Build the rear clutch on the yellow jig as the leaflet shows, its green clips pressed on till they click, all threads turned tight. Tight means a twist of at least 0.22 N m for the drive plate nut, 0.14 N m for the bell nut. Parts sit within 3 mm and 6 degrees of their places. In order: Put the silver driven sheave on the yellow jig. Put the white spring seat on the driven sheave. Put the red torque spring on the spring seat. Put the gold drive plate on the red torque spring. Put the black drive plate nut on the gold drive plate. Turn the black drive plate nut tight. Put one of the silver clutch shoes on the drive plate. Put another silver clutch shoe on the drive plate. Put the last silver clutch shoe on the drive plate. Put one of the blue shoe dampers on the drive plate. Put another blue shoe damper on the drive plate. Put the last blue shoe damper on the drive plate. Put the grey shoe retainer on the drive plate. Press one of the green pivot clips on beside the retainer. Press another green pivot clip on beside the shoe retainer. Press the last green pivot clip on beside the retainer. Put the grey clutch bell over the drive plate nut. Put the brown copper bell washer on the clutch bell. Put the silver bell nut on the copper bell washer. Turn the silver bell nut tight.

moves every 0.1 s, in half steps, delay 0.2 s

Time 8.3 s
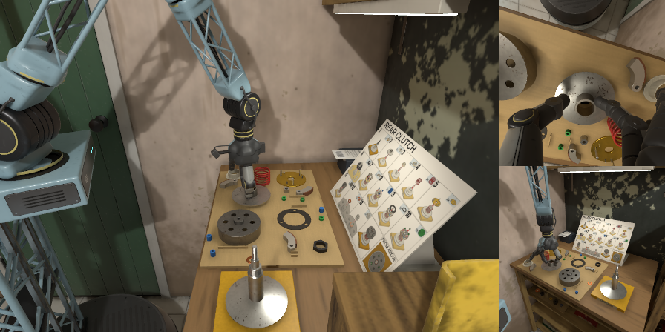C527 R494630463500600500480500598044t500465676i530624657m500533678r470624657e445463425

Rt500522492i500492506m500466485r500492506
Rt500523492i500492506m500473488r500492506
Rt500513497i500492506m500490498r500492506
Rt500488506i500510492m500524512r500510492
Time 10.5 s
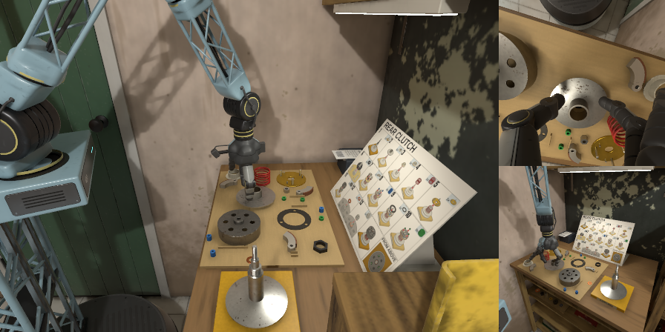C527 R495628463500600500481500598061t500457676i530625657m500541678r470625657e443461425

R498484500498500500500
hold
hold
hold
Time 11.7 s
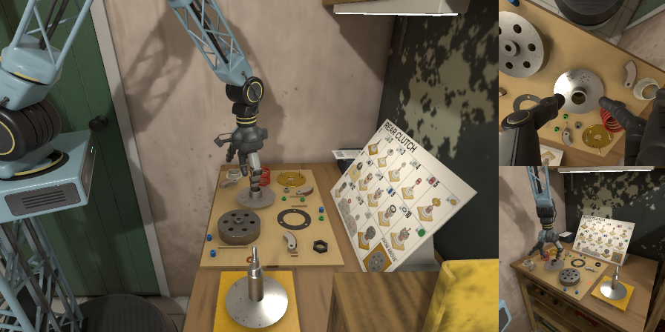C527 R499620463500600499460501592061t500457676i530625657m500541678r470625657e442460419

R506514499500488500500
R502512500500492500500
R500510500
R500504500
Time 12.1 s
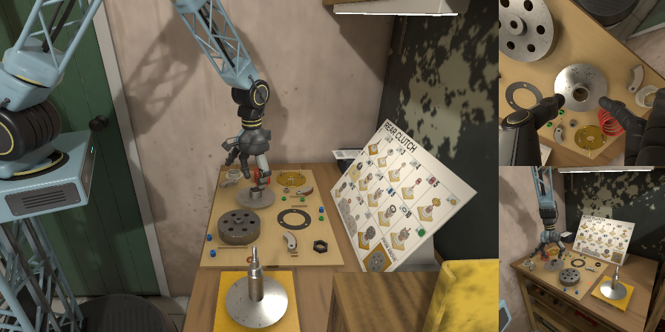C527 R501623463500600500449500586061t500457676i530625657m500541678r470625657e445463418

hold
hold
hold
R500510500
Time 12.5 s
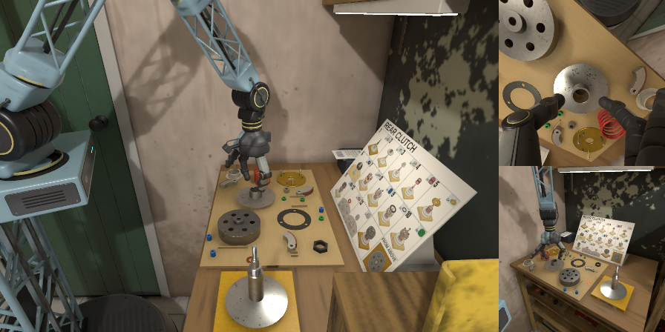C527 R501623463500600500448500585061t500457676i530625657m500541678r470625657e445463418

R502520500
R502528500
R502526500
R500522500
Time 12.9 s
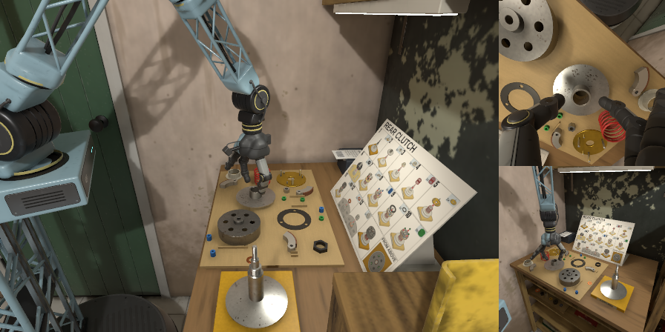C527 R501627463500600499448500585061t500457676i530625657m500541678r470625657e447465419

R500516500
hold
R500502498
hold
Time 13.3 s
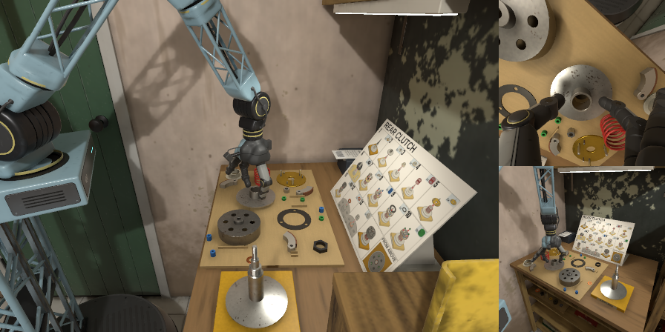C527 R501630463500600500448500585061t500457676i530625657m500541678r470625657e449467420

Rt500504500m500496500
Rt500507500m500493500
Rt500510500m500490500
Rt500512500m500489500
Rt500503499m500496499
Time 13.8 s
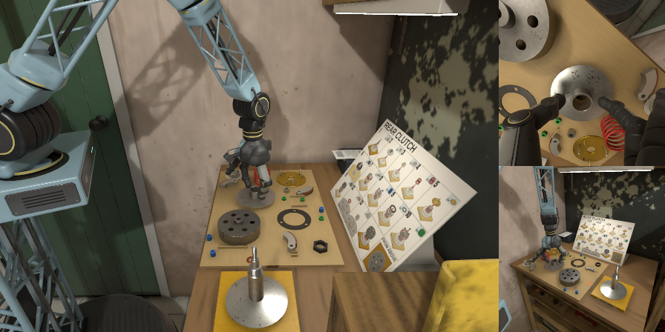C527 R501630463500600500448500585053t500461676i530625657m500537678r470625657e449467420

Rt500512497i500497502m500483495r500497502
Rt500505499i500499500m500493499r500499500
Rt500515496i500496503m500478493r500496503
Rt500525491i500493505m500464485r500493505
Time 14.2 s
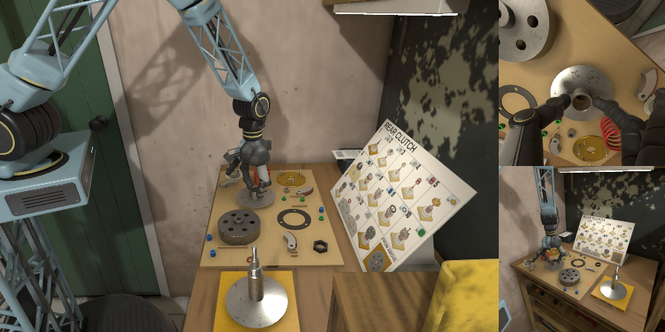C527 R501631463500600500448500585036t500469675i530622659m500528677r470622659e449467420

Rt500528489i500492506m500459481r500492506
Rt500529489i500492506m500459481r500492506
Rt500528489i500492505r500492505
Ri500492505r500492505
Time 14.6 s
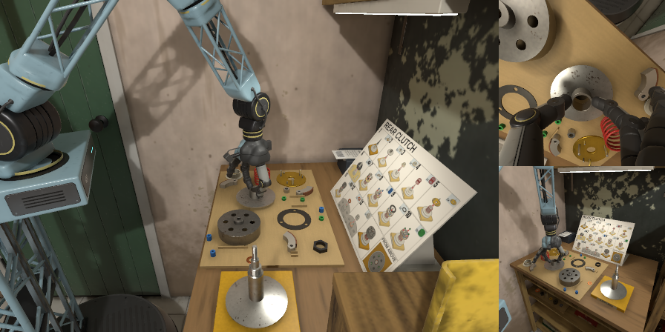C527 R501631463500600500448500585034t500470675i530615664m500527677r470615664e449467420

Ri500492505r500492505
hold
R500498502i500494504r500494504
R500486502i500494504r500494504
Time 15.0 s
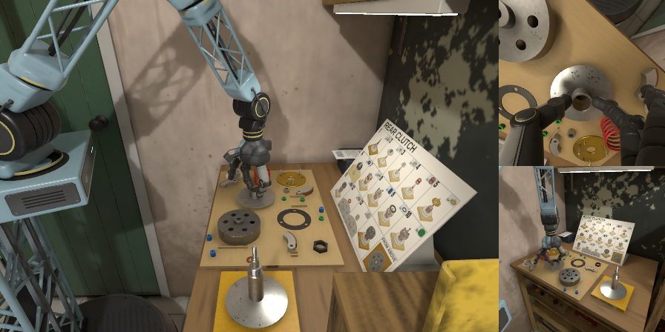C527 R501631463500600500448500585034t500470675i530605670m500527677r470605670e449467420

R500470498502502500500i500493504r500493504
R499444488502512500500i500492504r500492504
R498422474500524500500
R497414449500534500500
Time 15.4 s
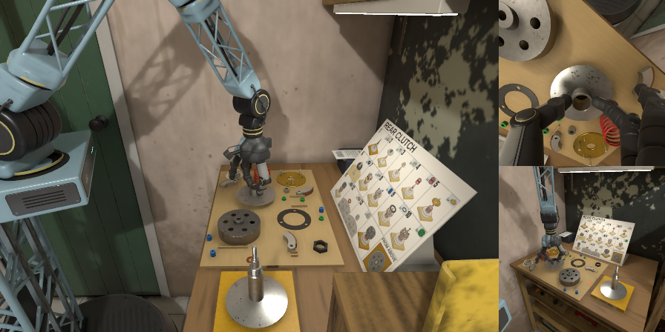C527 R501623462500600500452500588034t500470675i530596675m500527677r470596675e446464418

R495418425500540500500
R497428404500542500500
R498434400500544502500
R496438398500544502500
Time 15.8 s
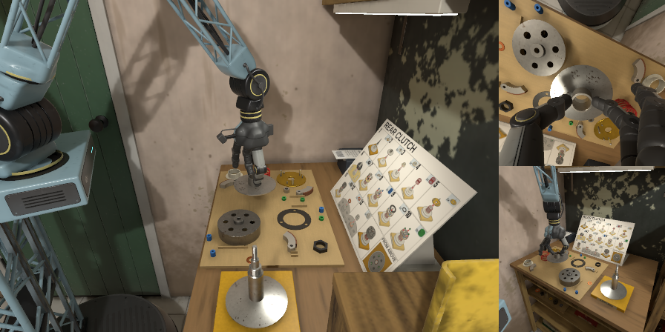C527 R501609449501600500475500597034t500470675i530595676m500527677r470595676e432453412

R495440397500546500500
R495442395498544500500
R497442396498544500500e450478477
R499444394500544502500e454480478
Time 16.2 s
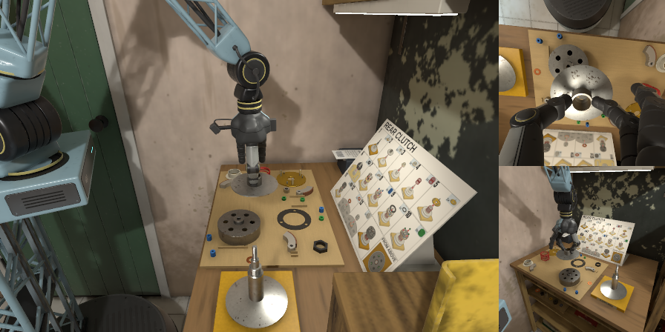C527 R500597428501600500506499600034t500470675i530595676m500527677r470595676e420446407

R496444392500546500500e455482483
R496446392500546500500e459484489
R497448394498544500500
R496454390498544500500
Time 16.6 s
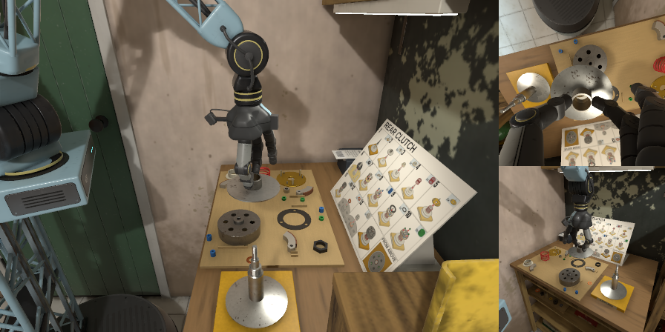C527 R499587407501600501537499593034t500470675i530595676m500527677r470595676e410442403

R495460388498544500500
R497468386500544500500
R496478384500544500500
R496494392500542500500
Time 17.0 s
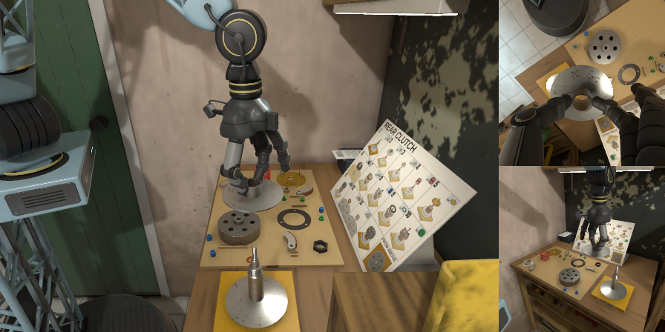C527 R499579384500600500564500577034t500470675i530595676m500527677r470595676e406441400

R495508405498536500500
R497524431498530500500
R498534455500524500500
R500532482500514500500
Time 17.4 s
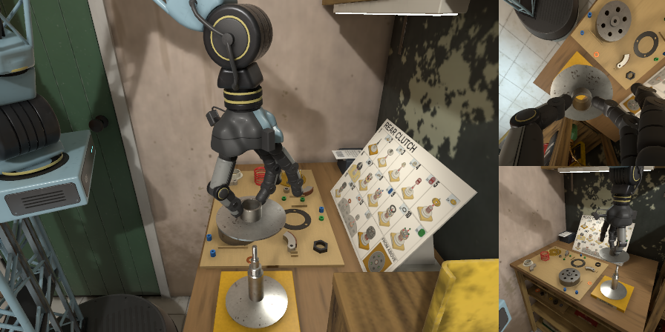C527 R498580365500600500582500557034t500470675i530595676m500527677r470595676e408443394

R501520496498506500500
R500508502
hold
hold
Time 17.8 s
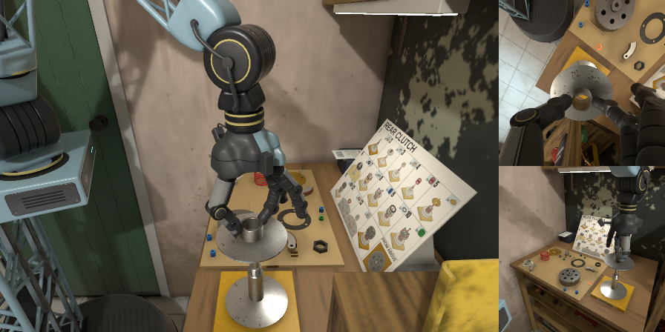C527 R498586362500600500586500552034t500470675i530595676m500527677r470595676e411445393

hold
hold
R504508501
R506522501
R506538501
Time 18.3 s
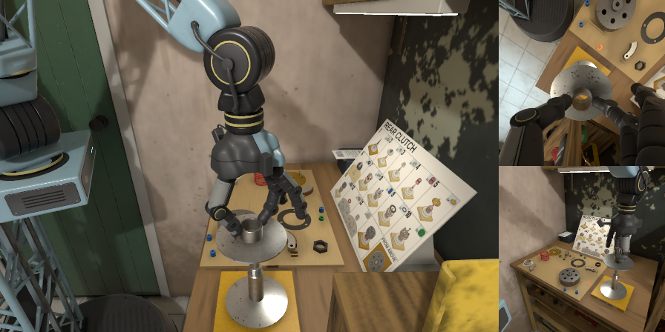C527 R498586362500600500586500552034t500470675i530595676m500527677r470595676e412445392

R502544502
R498544502
R500542502
R500530500
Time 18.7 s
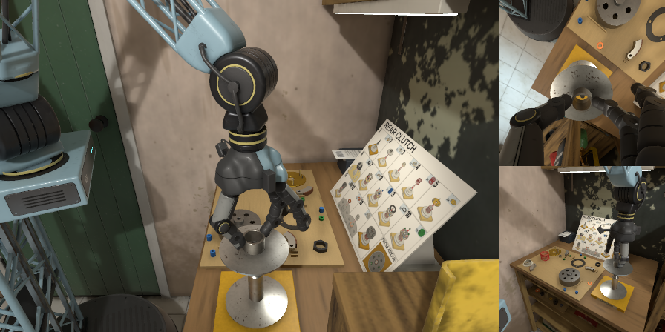C527 R499595362500600500586500552034t500470675i530595676m500527677r470595676e417448390

R500520500
R498506500
hold
hold
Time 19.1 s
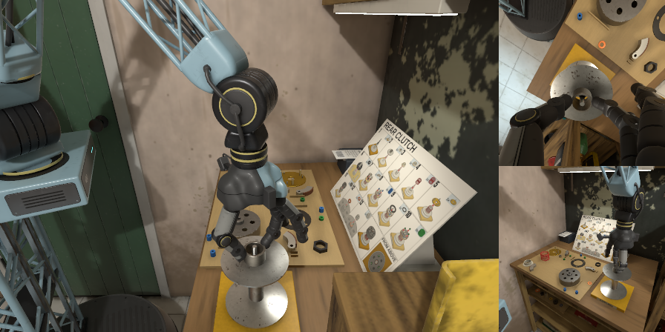C527 R499601362500600500586500552034t500470675i530595676m500527677r470595676e419450389

hold
R500496502
R499498504
R499500504
R498504502
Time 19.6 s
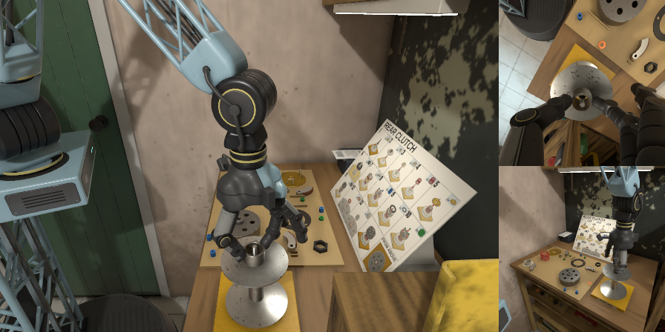C527 R499601363500600500586500552034t500470675i530595676m500527677r470595676e419450389

R500506500
R498508500
R498508500
R498508500
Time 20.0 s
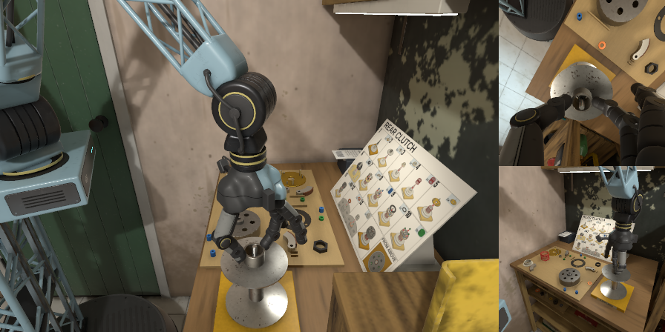C527 R499602363500600500586500552034t500470675i530595676m500527677r470595676e420451389

R500508500
R500508500
R500508500
R500506500
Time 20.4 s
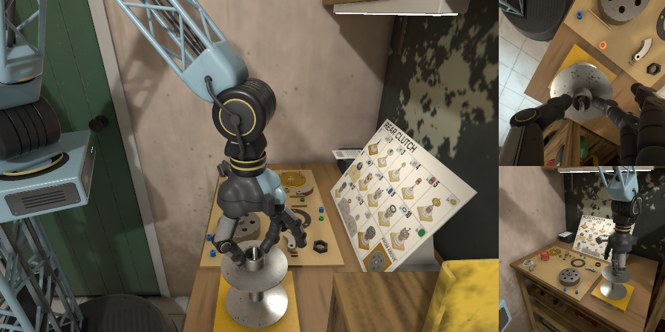C527 R499605363500600500586500552034t500470675i530595676m500527677r470595676e422452388

R500506500
R498508500
R498506500
hold
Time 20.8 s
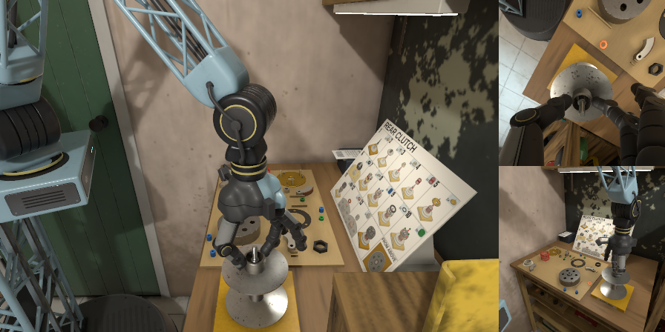C527 R499607363500600500586500552034t500470675i530595676m500527677r470595676e423453387

hold
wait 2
R498510500
R498522500
R500534500
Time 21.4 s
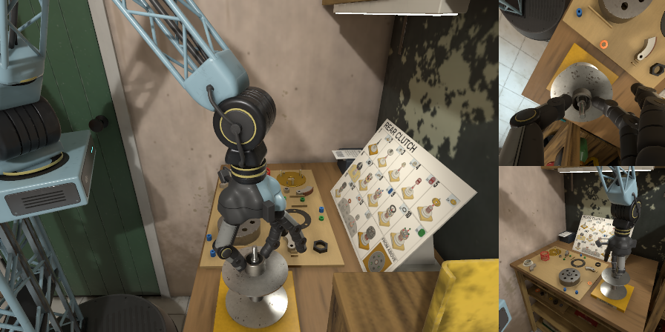C527 R499607363500600500586500552034t500470675i530595676m500527677r470595676e423453387

R500538500e518520482
R498538502e518520482
R498534502e517518486
R498528502e517514492
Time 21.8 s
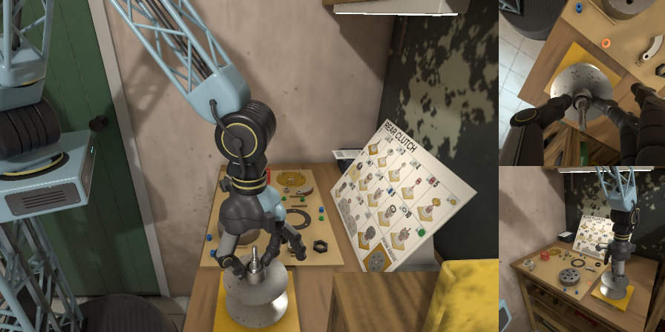C527 R499615363500600500586500552034t500471675i530595676m500527677r470595676e427457384

R498526502e515514493
R498522502e513512495
R498516502e509508496
Re504504499
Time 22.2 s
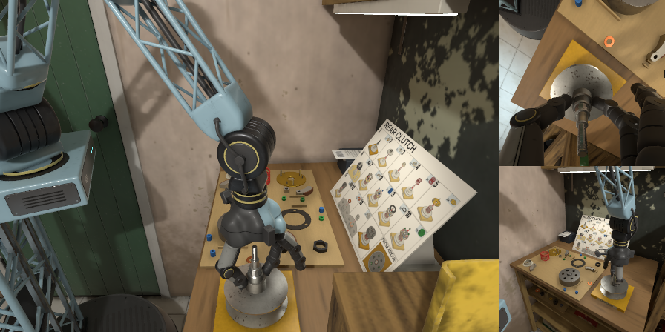C527 R499621363500600500586500552034t500471675i530595676m500527677r470595676e431460382

hold
hold
hold
R500496500
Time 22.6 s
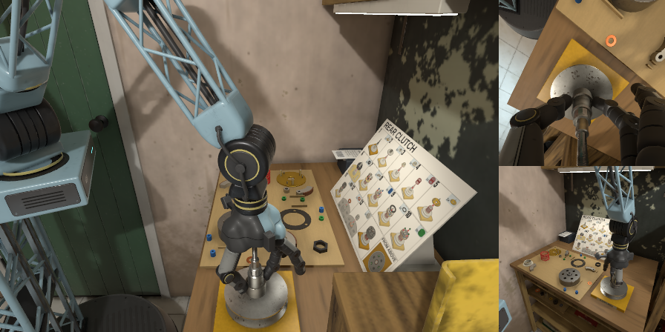C527 R499623363500600500586500552034t500470675i530595676m500527677r470595676e431461382

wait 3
R498496502t500524491m500464484
R498500502t500510497m500484495
Rt500499500m500500501
R498500502502500500500m500501500
hold
R498498500t500500499m500500499
Rt500498500m500501500
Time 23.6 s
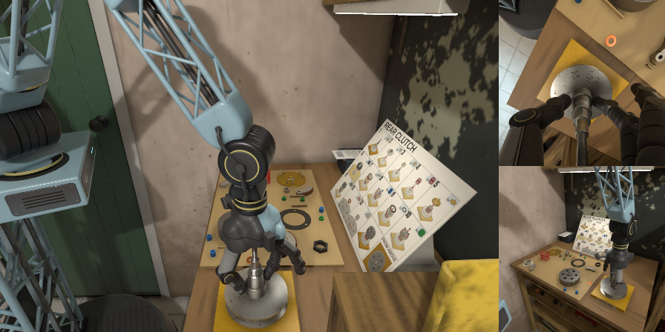C527 R499623363500600500586500552038t500468676i530595676m500530678r470595676e431461382

Rt500494500i500507497m500505500r500507497
R500500500t500490501i500518490m500510500r500518490
Rt500491500i500520489r500520489
Ri500518488r500518488
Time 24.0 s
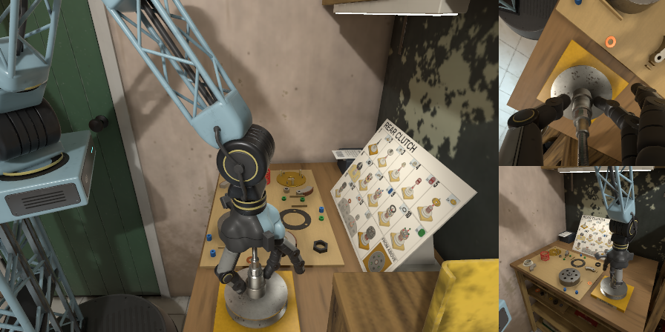C527 R499623363500600500586500552045t500465675i530599675m500533678r470599675e431460382

Rt500497500i500513490r500513490
R500498500i500505495r500505495
R500488500i500505496r500505496
R498472502i500505496r500505496
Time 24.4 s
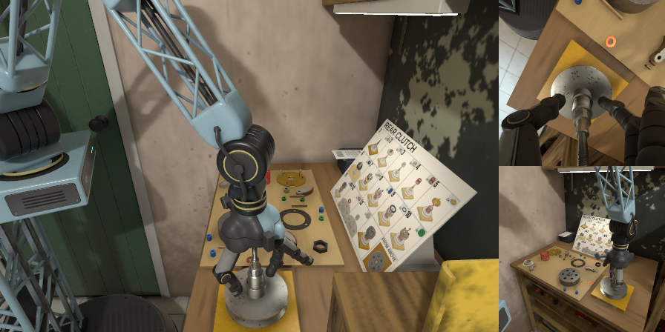C527 R499623363500600500586500552059t500458676i530618663m500540678r470618663e431460381

R495452515500502500500
R489438533t500498500i500504496m500501500r500504496
R482444564500504500500t500497500m500503500
R475458590t500497500i500502498r500502498
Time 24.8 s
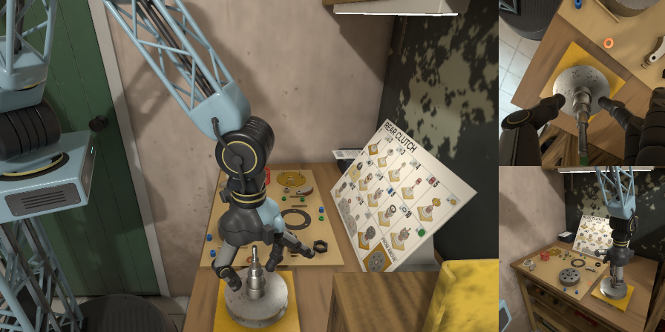C527 R498616365500600501586499551059t500458676i530622659m500540678r470622659e426455385

R471476607500504500500
R470486611500504500500
R472494613500504502500
R477496616500504502500
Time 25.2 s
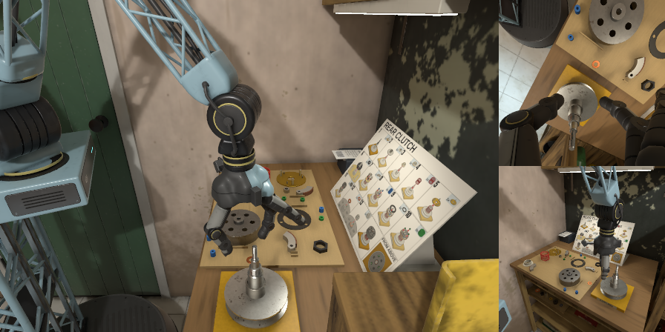C527 R493608383501600500587499549064t500455676i530625657m500543678r470625657e419448397

R479500617500504502500
R481502617502504502500
R487504616502504500500
R490506617502504500500
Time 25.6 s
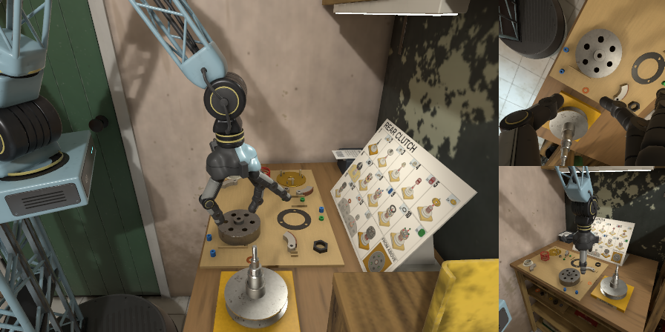C527 R488608406500600499589500546065t500455676i530625657m500543678r470625657e418445409

R490506619500504500500
R490508617500504502500
R491508617502504502500
R491510617502504500500
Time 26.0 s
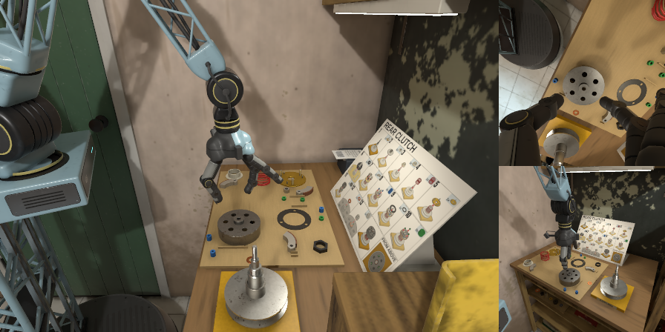C527 R486609430501600499590500543065t500455676i530625657m500543678r470625657e419445420

R491510617502504500500
R491510617502504500500
R493512616502504500500
R491514615502504500500e520516551
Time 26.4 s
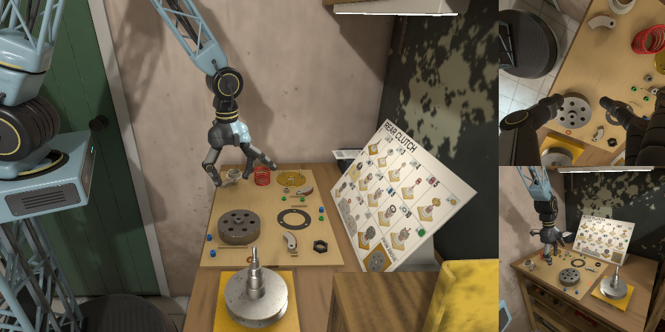C527 R484611454500600499591500541065t500455676i530625657m500543678r470625657e422447432

R491516617
R493516614502504500500
R491520615
R492524610500504500500
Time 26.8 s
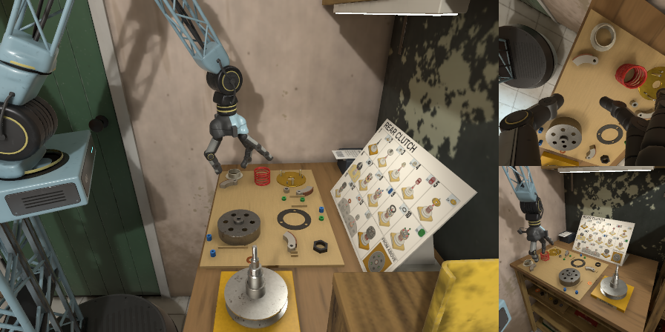C527 R483614477500600500592500538065t500455676i530625657m500543678r470625657e425450444

R493532598500504502500
R495538585502504500500
R496544562502502500500
R497544540502502500500
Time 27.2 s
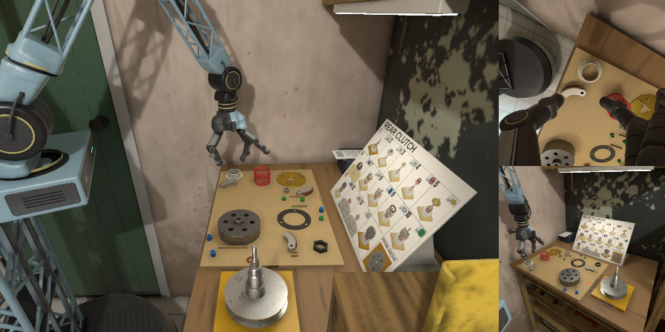C527 R481620498500600499594501535065t500455676i530625657m500543678r470625657e430457457

R498538517
R501524504
R500512500
hold
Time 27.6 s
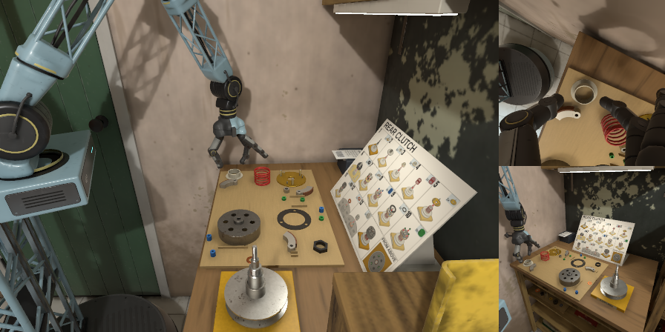C527 R480628506500600500594500534065t500455676i530625657m500543678r470625657e433462463

hold
hold
hold
R506508499
R512516499
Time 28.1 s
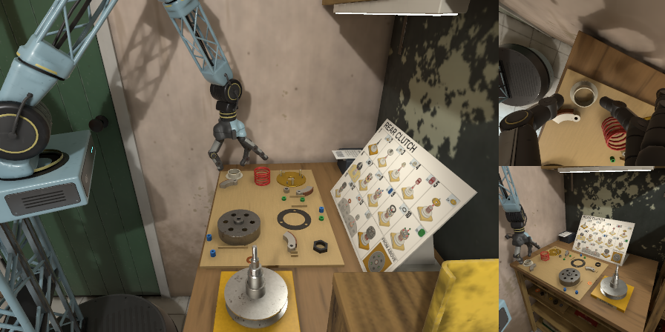C527 R480629506500600500594500534065t500455676i530625657m500543678r470625657e434462463

R510524500
R506524499
R500520500
R500514500
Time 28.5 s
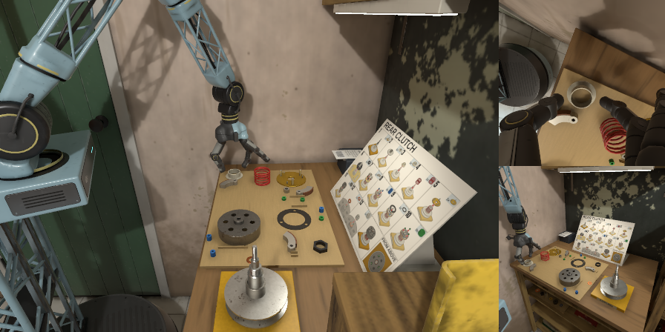C527 R482632506500600500594500534065t500455676i530625657m500543678r470625657e437465464

R500510500
hold
hold
Rt500502500m500498500
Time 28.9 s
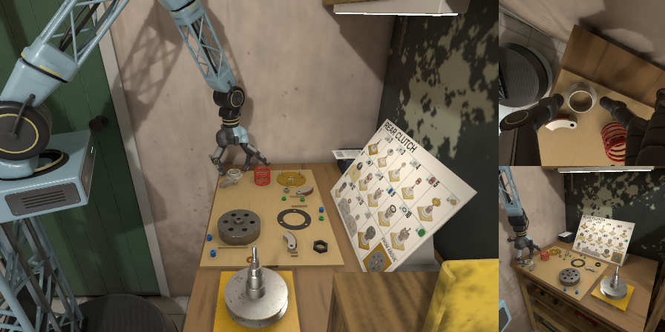C527 R482635506500600500594500534065t500455676i530625657m500543678r470625657e438466465

Rt500505500m500495500
Rt500508500m500492500
Rt500511500m500490500
Rt500502500m500498500
Rt500506499i500496503m500490498r500496503
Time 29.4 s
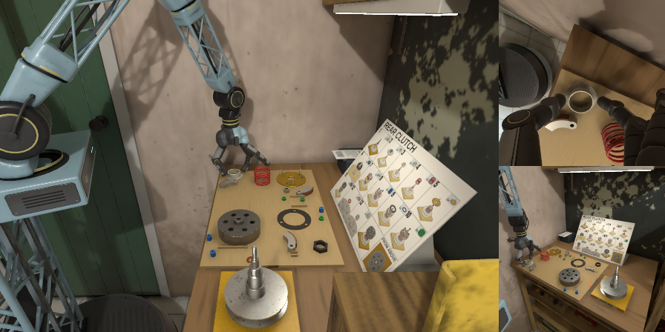C527 R482635506500600500594500534048t500463676i530625657m500534678r470625657e438466465

Rt500502500i500500501m500498500r500500501
Rt500501500i500501499m500500501r500501499
Rt500505499i500499501m500493499r500499501
Rt500511497i500494505m500483495r500494505
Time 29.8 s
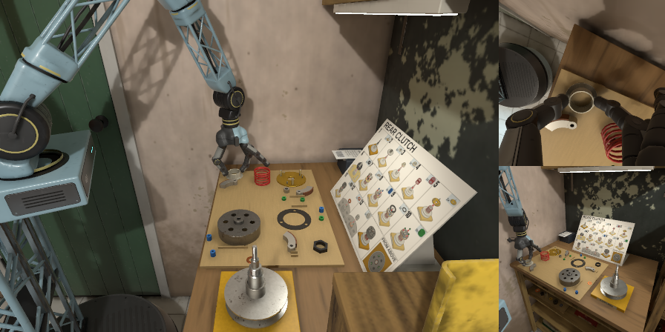C527 R482635506500600500594500534045t500464676i530623658m500533678r470623658e438466465

Rt500514496i500492506m500478493r500492506
Ri500492506r500492506
Rt500515497i500492506m500479494r500492506
Ri500492505r500492505
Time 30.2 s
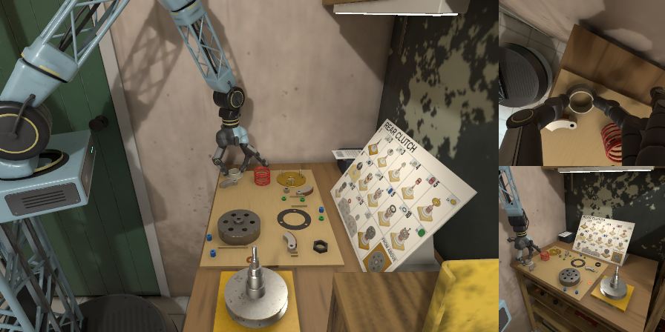C527 R482635506500600500594500534041t500466675i530616663m500530677r470616663e438466465

Ri500492505r500492505
Rt500514496i500492505r500492505
R500492500i500492505m500478493r500492505
R500480500i500492504r500492504
